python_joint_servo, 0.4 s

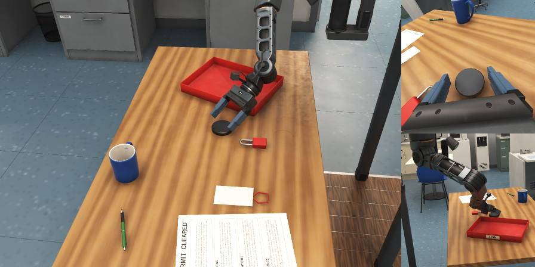R joints 49 78 -141 123 -29 -41 -78, 727 146 40, 60 59 -54, 69 -72 -1, 86. Torso joints 338. Camera 615 1210 872, 14 -76 -64, -99 -14 -4
arm.servo_j([0.856, 1.356, -2.462, 2.143, -0.501, -0.708, -1.354])
arm.gripper.move(0.086)
torso.move(0.338)

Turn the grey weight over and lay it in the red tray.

arm.servo_j([0.850, 1.333, -2.465, 2.115, -0.514, -0.700, -1.350])
